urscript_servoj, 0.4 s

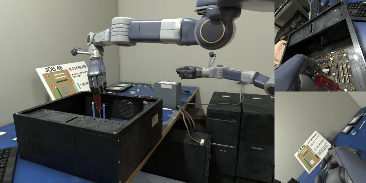R joints 36 39 -54 68 115 -46 4, 596 -28 226, -12 99 -5, 99 12 1, 8, tips 18 31 106, 18 63 108, 7 44 74, -10 40 66, -21 39 60. L joints 37 90 -100 28 86 -113 144, 528 467 188, 7 -12 -99, 91 -39 12, 23, tips 15 -29 124, 21 -68 125, 3 -65 125, -13 -62 121, -28 -65 109. Torso joints 669. Base. Camera -417 693 411, 88 -40 -24, -42 -91 -2
servoj([0.6235, 0.6763, -0.9485, 1.1947, 2.0148, -0.8105, 0.0616]) # right
rq_move(234) # right
set_thumb([0.018, 0.031, 0.106]) # right
set_index([0.018, 0.063, 0.108]) # right
set_middle([0.007, 0.044, 0.074]) # right
set_ring([-0.010, 0.040, 0.066]) # right
set_little([-0.021, 0.039, 0.060]) # right
servoj([0.6432, 1.5794, -1.7523, 0.4885, 1.5029, -1.9732, 2.5087]) # left
rq_move(195) # left
set_thumb([0.015, -0.029, 0.124]) # left
set_index([0.021, -0.068, 0.125]) # left
set_middle([0.003, -0.065, 0.125]) # left
set_ring([-0.013, -0.062, 0.121]) # left
set_little([-0.028, -0.065, 0.109]) # left
set_torso([0.669])
set_base([0.000, 0.000, 0.0000])

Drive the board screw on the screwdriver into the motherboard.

set_thumb([0.018, 0.030, 0.106]) # right
set_little([-0.021, 0.040, 0.060]) # right
servoj([0.6312, 1.5760, -1.7555, 0.4525, 1.4951, -1.9686, 2.4831]) # left
rq_move(235) # left
set_thumb([0.019, -0.066, 0.107]) # left
set_index([0.020, -0.042, 0.114]) # left
set_middle([0.004, -0.053, 0.119]) # left
set_ring([-0.013, -0.063, 0.121]) # left
set_little([-0.028, -0.066, 0.109]) # left
set_base([0.000, 0.000, -0.0001])
